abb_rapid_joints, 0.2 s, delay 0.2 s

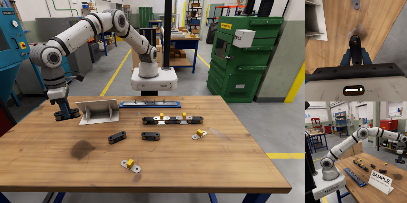R joints 27 50 59 0 71 -137, 678 -314 204, 0 0 -100, 94 34 0, 30. Torso joints 597. Base. Camera 1182 33 551, -86 0 -51, 0 100 -1
MoveAbsJ [26.9,50.2,59.0,-0.1,70.8,-136.8], vmax, fine, tool0;
g_MoveTo 29.6;
Set_torso [597.4];
Set_base [0.0,0.0,0.0];

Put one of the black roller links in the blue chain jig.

MoveAbsJ [25.8,34.1,83.7,0.2,62.6,-130.2], vmax, fine, tool0;
g_MoveTo 0.0;
Set_base [0.1,0.0,0.0];
